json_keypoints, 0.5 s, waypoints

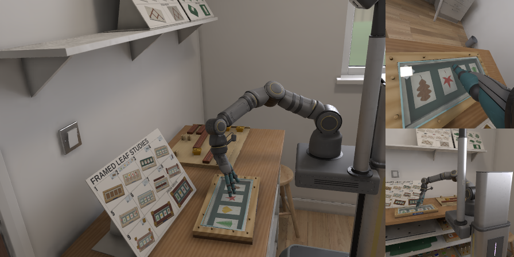R 439 322 66, 19 -29 -94, -52 78 -35, 24, tips 47 88 62, 22 121 81, 4 128 87. Base. Camera 170 1364 702, 32 -88 -36, -95 -32 -7
{"arm": {"points": [415.4, 356.7, 178.0, 450.0, 304.7, 73.2, 427.2, 339.5, 57.8], "thumb": [47.0, 87.5, 62.0], "index": [22.2, 121.2, 80.9], "middle": [3.9, 127.8, 86.6]}, "base": [0.0, 0.0, 0.000]}

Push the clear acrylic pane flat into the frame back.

{"arm": {"points": [415.2, 356.7, 189.0, 449.9, 304.2, 84.3, 426.7, 339.5, 68.6], "thumb": [47.0, 87.6, 62.1], "index": [22.2, 122.4, 79.9], "middle": [3.9, 129.1, 84.7]}, "base": [0.0, 0.1, 0.000]}
